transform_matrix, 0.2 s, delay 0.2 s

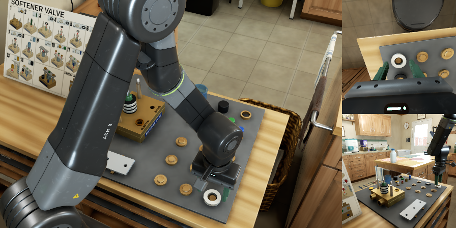R 379 -236 882, 0 0 -100, 0 100 0, 58. Base. Camera -120 -365 1677, 63 32 -71, 44 -90 -1
matrix: -1.000 -0.001 -0.001 0.379 -0.001 1.000 0.002 -0.236 0.001 0.002 -1.000 0.882; gripper: 0.058
base: 0.000 0.000 0.000

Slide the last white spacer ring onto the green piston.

matrix: -1.000 0.000 0.001 0.380 0.000 1.000 0.002 -0.235 -0.001 0.002 -1.000 0.866
